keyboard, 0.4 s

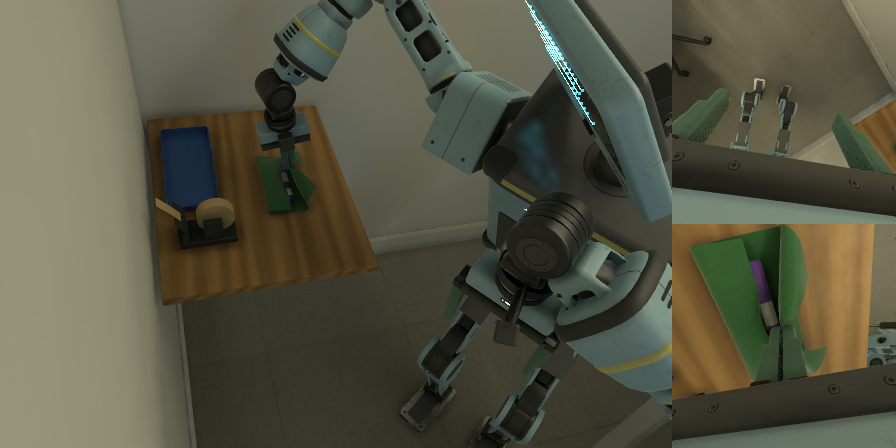R -24 891 978, 17 98 4, 95 -17 25, 2. L 264 627 378, 0 100 0, -76 0 64, 110. Base. Camera 963, 7 74 66, 100 -10 0

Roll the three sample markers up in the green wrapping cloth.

R> a74 r5 s20 i2 l9 x2
